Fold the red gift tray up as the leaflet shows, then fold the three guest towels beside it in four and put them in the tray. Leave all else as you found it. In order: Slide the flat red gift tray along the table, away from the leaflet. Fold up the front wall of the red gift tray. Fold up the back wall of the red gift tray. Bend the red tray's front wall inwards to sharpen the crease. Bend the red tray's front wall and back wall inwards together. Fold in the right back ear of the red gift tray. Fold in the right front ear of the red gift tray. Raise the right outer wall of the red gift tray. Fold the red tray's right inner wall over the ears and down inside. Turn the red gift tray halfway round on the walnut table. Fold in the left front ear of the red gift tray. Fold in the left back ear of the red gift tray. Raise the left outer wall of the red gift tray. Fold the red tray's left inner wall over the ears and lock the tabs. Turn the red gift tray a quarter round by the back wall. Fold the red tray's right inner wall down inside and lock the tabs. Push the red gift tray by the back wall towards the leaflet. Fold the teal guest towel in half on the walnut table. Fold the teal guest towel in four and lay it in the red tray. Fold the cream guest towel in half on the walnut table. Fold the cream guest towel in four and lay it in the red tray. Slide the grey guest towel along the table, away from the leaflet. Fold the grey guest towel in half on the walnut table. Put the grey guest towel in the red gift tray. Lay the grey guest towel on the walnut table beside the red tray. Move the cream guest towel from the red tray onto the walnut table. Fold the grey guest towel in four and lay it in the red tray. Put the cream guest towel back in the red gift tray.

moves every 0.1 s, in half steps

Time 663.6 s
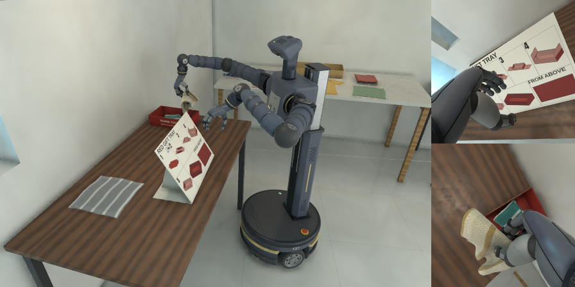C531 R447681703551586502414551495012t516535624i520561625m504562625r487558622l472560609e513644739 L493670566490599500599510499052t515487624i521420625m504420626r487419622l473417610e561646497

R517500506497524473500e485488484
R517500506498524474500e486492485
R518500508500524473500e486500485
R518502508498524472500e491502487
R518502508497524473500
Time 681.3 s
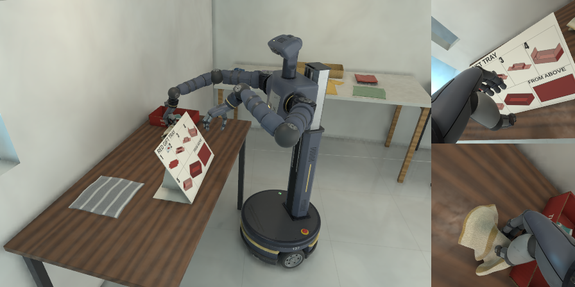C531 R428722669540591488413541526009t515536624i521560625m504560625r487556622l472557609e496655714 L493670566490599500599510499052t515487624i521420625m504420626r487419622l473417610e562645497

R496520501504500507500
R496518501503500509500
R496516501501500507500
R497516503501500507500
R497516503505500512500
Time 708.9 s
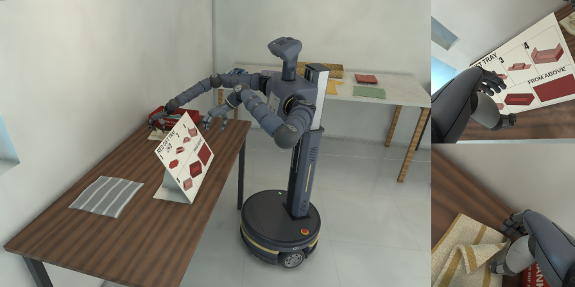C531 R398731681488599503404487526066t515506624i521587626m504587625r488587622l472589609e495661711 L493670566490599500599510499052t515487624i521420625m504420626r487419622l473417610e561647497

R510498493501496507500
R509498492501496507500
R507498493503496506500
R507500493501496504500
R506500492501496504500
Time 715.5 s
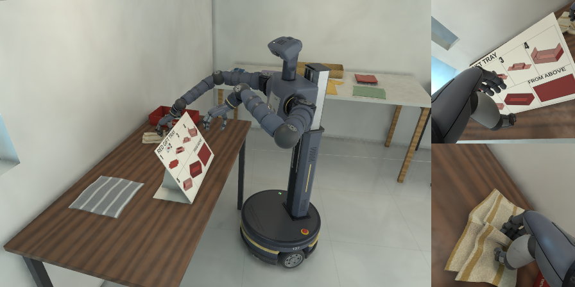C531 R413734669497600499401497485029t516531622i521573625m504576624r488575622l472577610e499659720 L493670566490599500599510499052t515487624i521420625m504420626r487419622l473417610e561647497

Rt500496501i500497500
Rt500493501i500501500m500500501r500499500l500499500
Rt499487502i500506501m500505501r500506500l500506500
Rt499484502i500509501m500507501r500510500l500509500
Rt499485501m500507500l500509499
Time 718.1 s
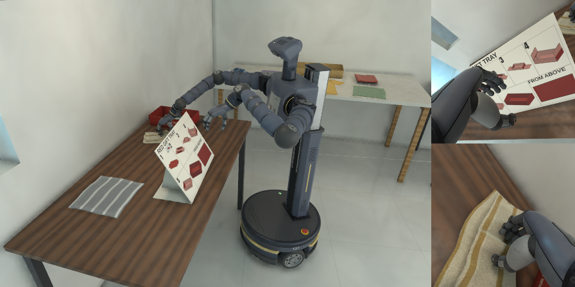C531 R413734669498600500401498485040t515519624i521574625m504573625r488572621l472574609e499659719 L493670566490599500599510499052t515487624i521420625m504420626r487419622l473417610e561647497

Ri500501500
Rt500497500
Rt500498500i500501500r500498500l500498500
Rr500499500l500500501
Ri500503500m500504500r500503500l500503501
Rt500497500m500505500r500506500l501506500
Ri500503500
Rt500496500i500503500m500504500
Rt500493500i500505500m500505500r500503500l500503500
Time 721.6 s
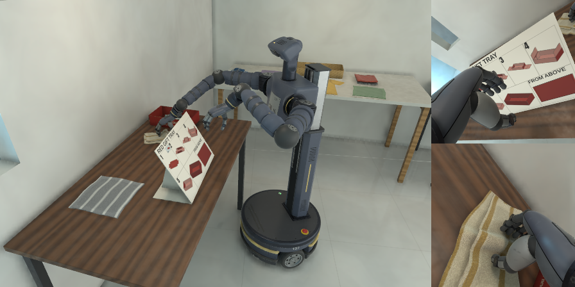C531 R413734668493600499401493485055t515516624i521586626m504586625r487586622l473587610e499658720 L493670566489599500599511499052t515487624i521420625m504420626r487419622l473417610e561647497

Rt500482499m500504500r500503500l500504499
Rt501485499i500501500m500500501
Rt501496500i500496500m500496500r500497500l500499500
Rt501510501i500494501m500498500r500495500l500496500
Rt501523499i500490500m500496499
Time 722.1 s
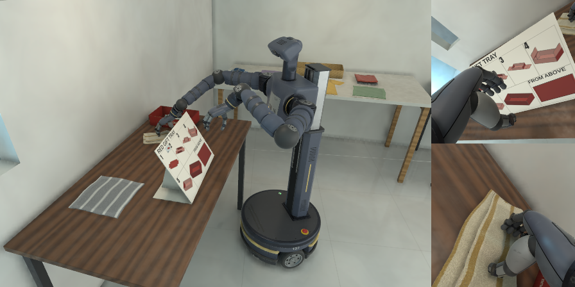C531 R414734668494600499401494485069t515503624i521587625m504587625r487586622l473586610e499658720 L493670566490599500599510499052t515487624i521420625m504420626r487419622l473417610e561647497

Rt502534496i500486499m500494499l499500499
Rt502532495i500486498m500492499r500497500l499500499
Rt502521496i500487499m500490500r500492500l499495498
Rt500505500i500492500m500491500r500489500l499492498
Rt499496502i500495500m500493500r500489500l499491498
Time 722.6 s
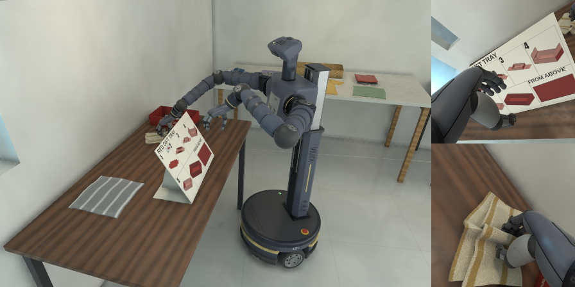C531 R413734669494600499401494485020t517538620i521570625m504576624r487577622l473577610e499658720 L493670566490599500599510499052t515487624i521420625m504420626r487419622l473417610e561647497

Rt499494502m500495500r500491500l499493499
Rt499494502r500493500l500495500
Rt499494502i500499500
Rt499491503i500502501m500501501r500501500l500502500
Rt499485503i500507501m500505501r500508500l500508500
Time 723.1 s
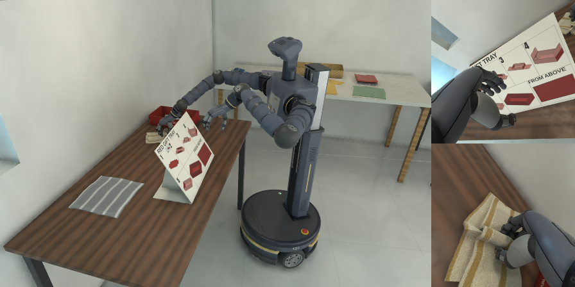C531 R413734669493600499401493485022t516533622i521569625m504572625r487568622l472570609e499658720 L493670566490599500599510499052t515487624i521420625m504420626r487419622l473417610e561647497

Rt499481502i500510501m500507501r500511500l500511500
Rt500482501i500510500m500507500r500509500l500509500
Rt500483501i500508500m500505500l500505500
Rt500485501i500505500m500503500
Rt500487501i500503500
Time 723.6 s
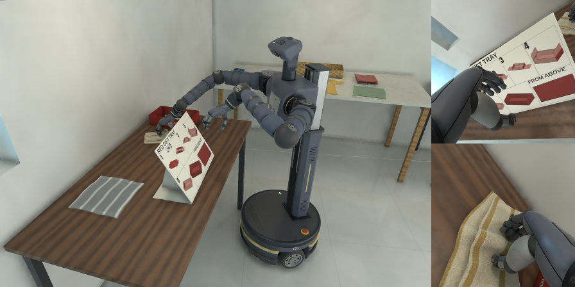C531 R413734668494600499401494485049t515517624i521581625m504580625r487579622l472582609e499658720 L493670566490599500599510499052t515487624i521420625m504420626r487419622l473417610e561647497

Rt500496500i500497500m500498500r500498500l500498500
Rt501509499m500498500r500496500l500496500
Rt502520497i500491499m500496499
Rt502530494i500487498m500494499
Rt502527493i500487498m500493499r500498500l500498500
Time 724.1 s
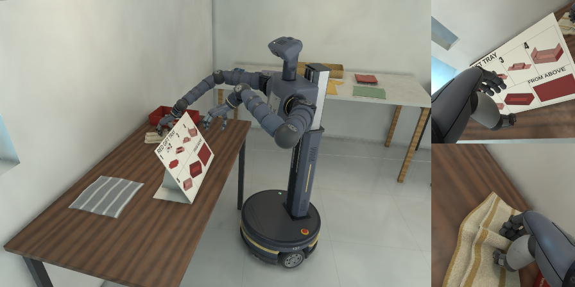C531 R414734669494600499401494485029t516531622i521573625m504577624r487576622l472578609e499658720 L493670566489599500599511499052t515487624i521420625m504420626r487419622l473417610e561647497

Rt501517495i500489498m500492499r500496500l500495500
Rt500503500i500494499m500494500r500493500l500493500
Rt499496503i500497500r500494500l500494500
Rt499494503i500499500r500495500l500495500
Rt499493503i500500501r500496500
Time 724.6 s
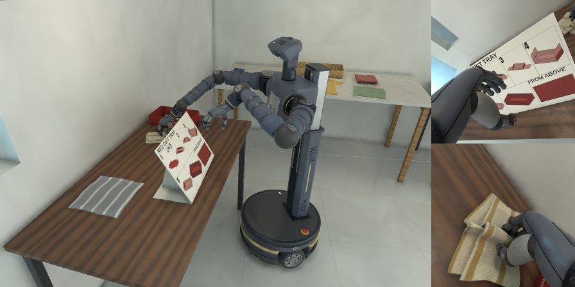C531 R413734669493600499401493485014t516540621i521568624m504570624r487568622l472570609e499658720 L493670566490599500599510499052t515487624i521420625m504420626r487419622l473417610e561647497

Rt499493503m500499501l501498500
Rt500493502i500501501l501498500
Rt500494502r500498500
Rm500499500l500498500
hold
Rt500498501i500499500m500498500
Rt500502499i500497499m500497499
Rt500504499i500496499r500499499
R501508501
R501506501r500499500
hold
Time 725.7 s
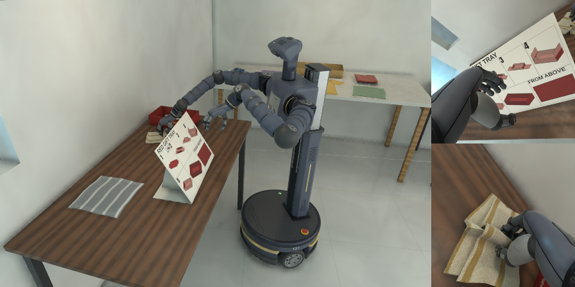C531 R414734669493600499401493485015t515537622i521566625m504568624r487564622l473566609e499658720 L493670566490599500599510499052t515487624i521420625m504420626r487419622l473417610e561647497

R500504503
Rm500498500
R500502503l500499500
hold
R501502501r500499500
R501500501i500498500
R500496503
R499492501m500498500
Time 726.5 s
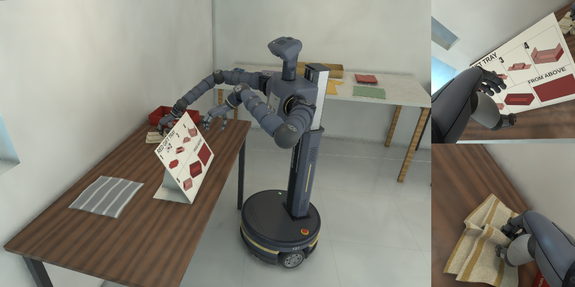C531 R414734669494600500401494485013t516537622i521565625m504567625r487563622l473565609e499658721 L493670566490599500599510499052t515487624i521420625m504420626r487419622l473417610e561647497

R500486500t500503500i500498500l500499500
R500480500r500499500
R500476500t500504499i500497499m500498499r500498500l500499500
R500474500t500504499m500498500l500498500
R500474500
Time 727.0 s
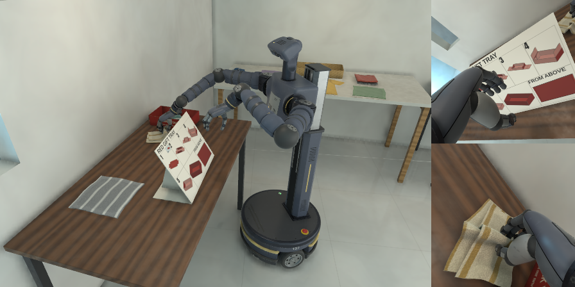C531 R414728669494600500401494485011t515538623i521564624m504565625r487562622l472563609e500656722 L493670566490599500599510499052t515487624i521420625m504420626r487419622l473417610e561647497

R500470500m500498500
R500466500500502497500r500499500
R500462500500506497500t500504499i500497500
R499458499502506496500
R499454499500506494500r500499499e497474494
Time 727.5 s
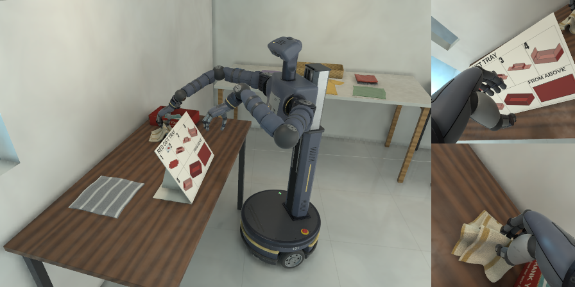C531 R414718669497600500401497489011t515538623i521563625m504565625r487561622l472562609e500652722 L493670566490599500599510499052t515487624i521420625m504420626r487419622l473417610e561647497

R499450499500506494500t500505498i499496499m500497499r500498499l500499500e500468494
R500450500500508497500
R503452500502508496500r500499500
R504450502500508494500t501505499
R510452507500508494500
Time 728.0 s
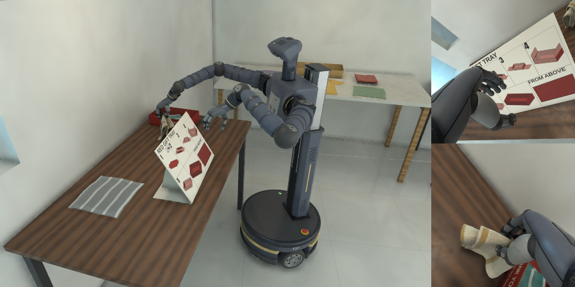C531 R414705669501600500400501496010t515538623i521563625m504564625r487560622l472562609e500645721 L493670566490599500599510499052t515487624i521420625m504420626r487419622l473417610e561647497

R522450518500510497500
R536446527500512497500r500499500
R547448536500514497500t501506498
R552452539500512497500i500496499l500499500
R552462542500512494500e538482544
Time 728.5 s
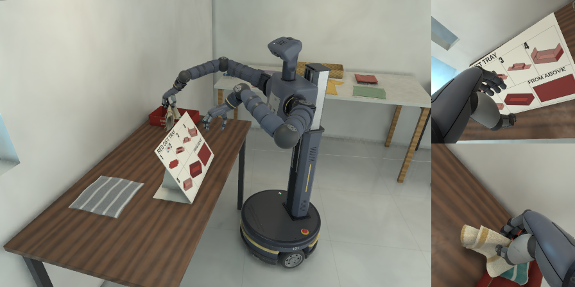C531 R425692678503600500400503507010t514539623i521563625m504564625r487560622l472561609e507640730 L493670566490599500599510499052t515487624i521420625m504420626r487419622l473417610e561647497

R552474542500512494500e538484541
R548488540500512494500
R544496536499510496500
R541498535499510496500
R540498537499510496500
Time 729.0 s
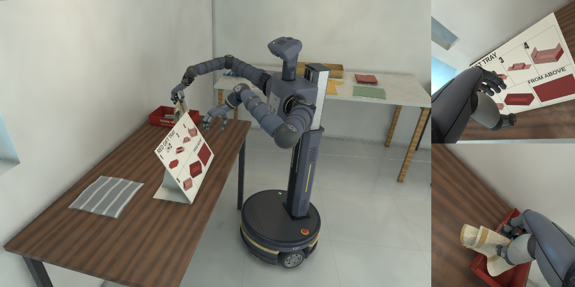C531 R438689688507600499402507517010t514538623i521563625m504564625r487560622l472561609e516639740 L493670566490599500599510499052t515487624i521420625m504420626r487419622l473417610e561647497

R541500538500510494500
R543500537500510494500
R541500538499510496500
R541500538499510496500
R541500538499510496500
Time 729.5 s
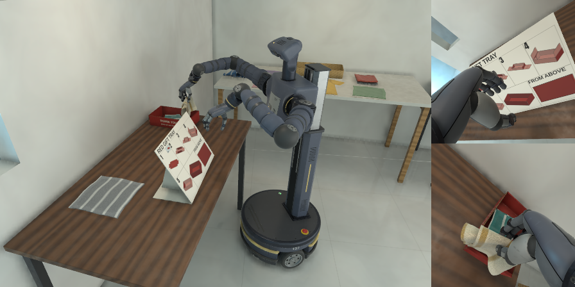C531 R449689698510599497404511526010t514538623i521563625m504564625r487560622l472561609e525643749 L493670566490599500599510499052t515487624i521420625m504420626r487419622l473417610e561647497

R541500538499510496500
R541500541500512494500
R534498537500510494500
R519498521
hold
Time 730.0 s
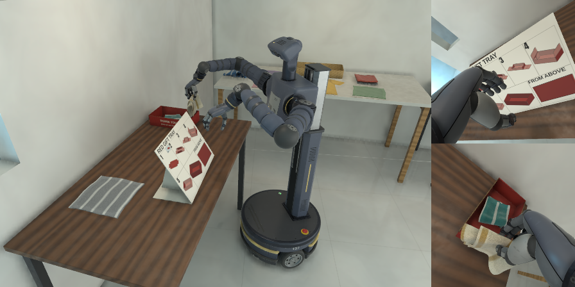C531 R457689706513599496407514533010t514538623i521562625m504564625r487560622l472561609e534646754 L493670566490599500599510499052t515487624i521420625m504420626r487419622l473417610e561647497

hold
hold
hold
hold
hold
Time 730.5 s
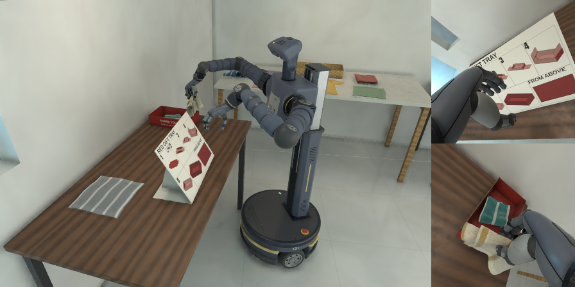C531 R457689706513599496407514533010t514538623i521562625m504564625r487560622l472561609e534646754 L493670566490599500599510499052t515487624i521420625m504420626r487419622l473417610e561647497

hold
hold
hold
hold
hold
hold
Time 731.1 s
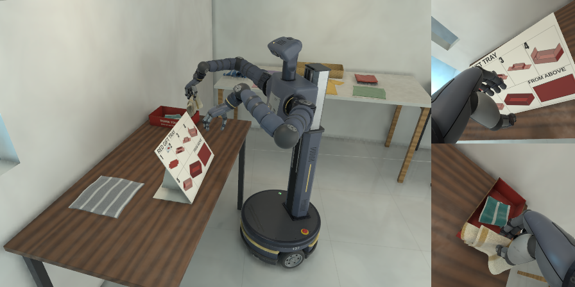C531 R457689706513599496407514533010t514538623i521562625m504564625r487560622l472561609e534646754 L493670566490599500599510499052t515487624i521420625m504420626r487419622l473417610e561647497

hold
R520508501
R537518501
R539522504
R534520504
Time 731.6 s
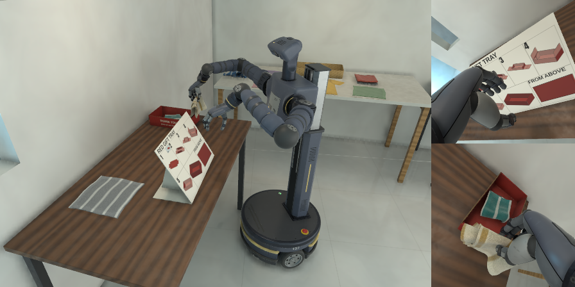C531 R463693707513599496407514533010t514538623i521562625m504564625r487560622l472561609e538649756 L493670566490599500599510499052t515487624i521420625m504420626r487419622l473417610e561647497

R524522502
R515522505
R505524506499500499500
R500524506499500496500
R494524508
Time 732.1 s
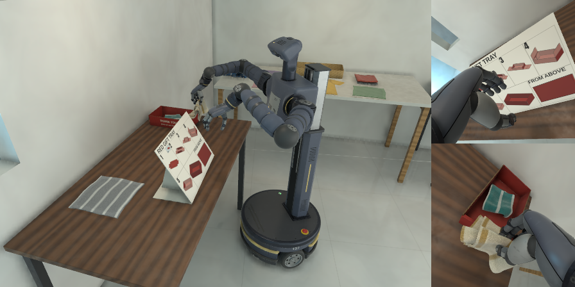C531 R466699708515599495407516533010t514538623i521562625m504564625r487560622l472561609e541651758 L493670566490599500599510499052t515487624i521420625m504420626r487419622l473417610e561647497

R488524508499502496500
R486522508499502496500
R483516508499500496500
R478514509499500496500e490490495
R474512508497500497500e485486492
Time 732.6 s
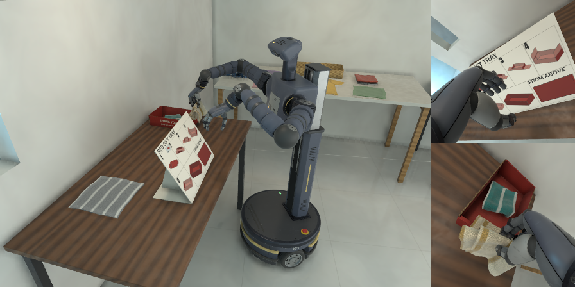C531 R461704710519598494408520533010t514538623i521562625m504564625r487560622l472561609e538651757 L493670566490599500599510499052t515487624i521420625m504420626r487419622l473417610e561647497

R471508510497500497500
R470510512499500496500
R468510510499500496500
R470510509499500496500
R471510510499500496500
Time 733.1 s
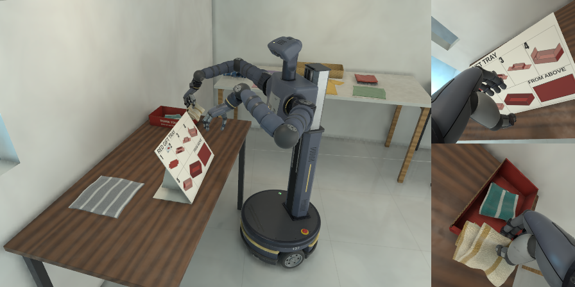C531 R453707713523597492409524533009t514539623i521562625m504564625r487560622l472561609e533648754 L493670566490599500599510499052t515487624i521420625m504420626r487419622l473417610e561647497

R471512510499500496500
R471512510
R471512510499500496500
R471512510
R474514510497500497500
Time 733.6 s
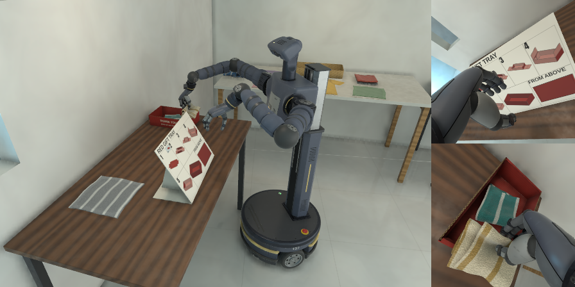C531 R446710715527596491410528532010t514538623i521562625m504564625r487560622l472561609e527647750 L493670566490599500599510499052t515487624i521420625m504420626r487419622l473417610e561647497

R474514510497500497500
R476512509499500496500
R476512509
R477512508
R477514508499500499500
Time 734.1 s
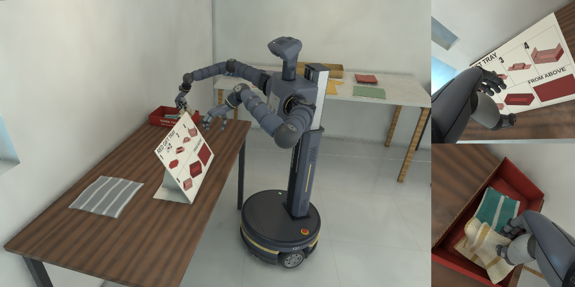C531 R439714718529595490410531532009t514538623i521562625m504563625r487559622l472561609e522648747 L493670566490599500599510499052t515487624i521420625m504420626r487419622l473417610e561647497

R477512508
R480514508500502497500
R481514506
R481514506499500499500
R481512506
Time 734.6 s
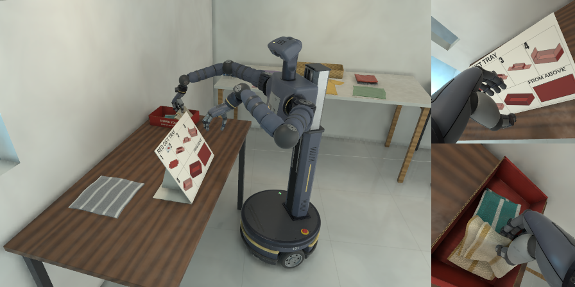C531 R434718720531594489411533532009t514538623i521562625m504563625r487559622l472561609e517649743 L493670566490599500599510499052t515487624i521420625m504420626r487419622l473417610e561647497

R484512506
R486512505500500497500
R488512505
R490512504
R490512504e490498490
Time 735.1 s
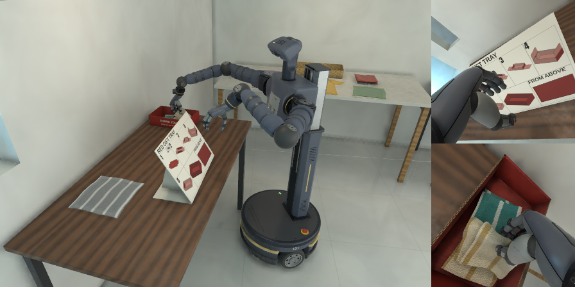C531 R430721721533594489412534531009t514538623i521562625m504563625r487559622l472561609e513650739 L493670566490599500599510499052t515487624i521420625m504420626r487419622l473417610e561647497

R491508503
R496504501
hold
hold
hold
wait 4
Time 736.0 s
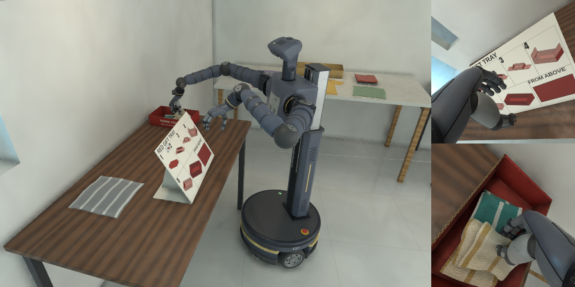C531 R429722721532594489412534532009t514538623i521562625m504563625r487559622l472561609e512650738 L493670566490599500599510499052t515487624i521420625m504420626r487419622l473417610e561647497

R504502499501500504500
R511504498504500510500
R514504498505500512500
R513502496502500511500
R512502495503500509500
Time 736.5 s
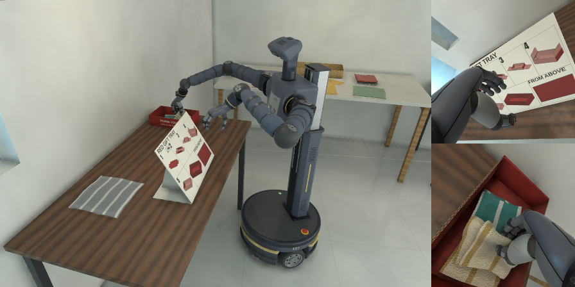C531 R432723721524597492409526532009t514538623i521562625m504564625r487559622l472561609e516650742 L493670566490599500599510499052t515487624i521420625m504420626r487419622l473417610e561647497

R512504495503500509500
R510506496503500509500
R509504497503500509500
R506502497
hold
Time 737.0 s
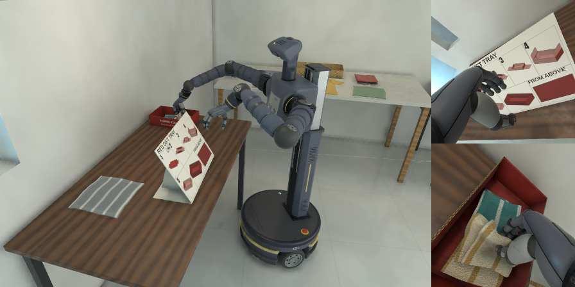C531 R434724720518598494407519533009t514538623i521562625m504564625r487559622l472561609e520650745 L493670566490599500599510499052t515487624i521420625m504420626r487419622l473417610e561647497

hold
R500500500
R500498500501500501500
R499498501t501502499i500498499r500501500l500502500
R496500501501500504500t501494500i500501500m500501500r500505500l500506500
R494500503503500506500t501488502i500505501m500504501r500508500l500508500
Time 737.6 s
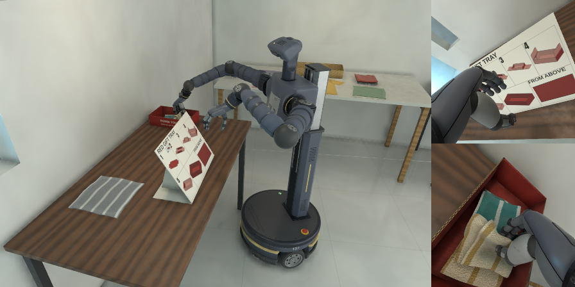C531 R433724720517598494407518533012t515537623i521563625m504564625r487561622l472563609e520650746 L493670566490599500599510499052t515487624i521420625m504420626r487419622l473417610e561647497

R494498503503500506500i500504501
R491496503503500506500t500488501i500507501m500506501r500508500l500508500
R491496503503500506500t500496500i500503500m500502500r500503500l500503500
R493496501503500506500t500493500i500507500m500507500r500507500l500507500
R493496501501500507500t500499500i500502500m500502500r500501500l500502500
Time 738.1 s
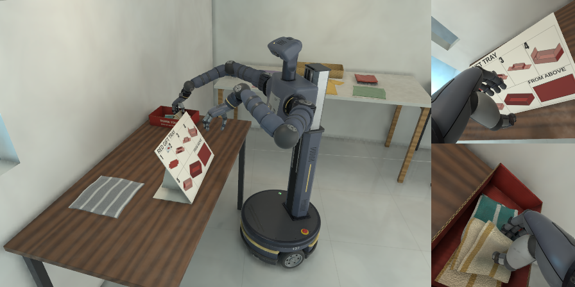C531 R431723721511599497406512533032t515523625i521570626m504570626r487571622l472573610e520650746 L493670566490599500599510499052t515487624i521420625m504420626r487419622l473417610e561647497

R491496503t500493500i500507500m500508500r500507500l500508500
R493496504501500504500t500498500i500502500m500502500r500502500l500502500
R494494503503500506500t500492500i500508500m500508500r500508500l500508500
R493492501503500506500t500498500i500502500m500501500r500502500l500502500
R493492501503500506500t500491500i500508500m500508500r500508500l501507500
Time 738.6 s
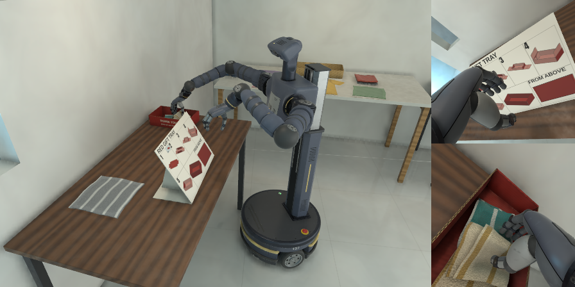C531 R429722721506600498406507533048t515516625i521579626m503579626r487579622l472581610e520650746 L493670566490599500599510499052t515487624i521420625m504420626r487419622l473417610e561647497

R491492503503500506500t500498500i500502500m501502500r500502500l500502499
R493486504503500506500t500494500i500506500m501506500r500506500l500505500
R493478504501500504500i500503500m500503500r500503500
R496472501501500504500m500503500r500504500
R497468500501502504500r500501500
